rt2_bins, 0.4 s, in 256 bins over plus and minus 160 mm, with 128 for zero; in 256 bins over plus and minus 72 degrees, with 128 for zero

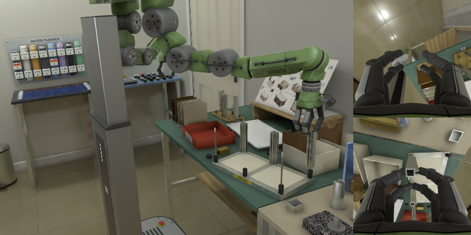R 404 -665 195, 0 1 -100, -99 -13 0, 21, tips 18 -18 146, 18 19 146, -18 6 142, -18 -6 142. L 403 450 239, 0 0 -100, 85 -53 0, 40, tips 18 28 147, 18 -28 147, -18 -28 147, -18 27 146. Base. Camera -483 -1424 621, 42 85 -30, 88 -46 -6

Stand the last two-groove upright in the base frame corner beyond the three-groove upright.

0 128 128 126 128 128 128 243 128 128 128 128 128 128 128 128 128 128 128 128 128 128 128 128 128 128 175 128 128 128 128 128 128 128 128 128 128 128 128 128 128 128
